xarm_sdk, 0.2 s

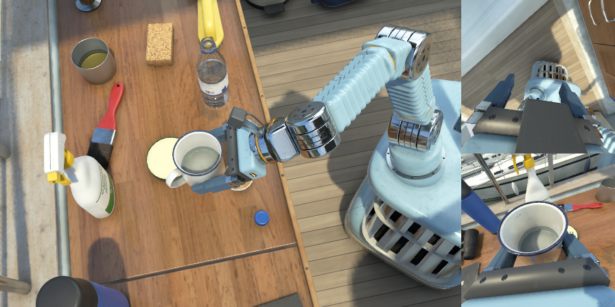R 541 -519 156, 55 -69 -48, -80 -60 -5, 82. L 425 202 87, 0 0 -100, 0 -100 0, 94. Camera 734 -276 919, -29 -25 -92, -56 83 -5
right.set_servo_cartesian([540.7, -518.9, 155.8, -174.5, -61.2, -57.7])
right.set_gripper_position(746)
left.set_servo_cartesian([424.8, 202.3, 86.9, -179.9, 0.1, 0.0])
left.set_gripper_position(850)

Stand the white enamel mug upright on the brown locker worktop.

right.set_servo_cartesian([586.1, -521.4, 122.7, -179.8, -62.7, -53.5])
right.set_gripper_position(659)
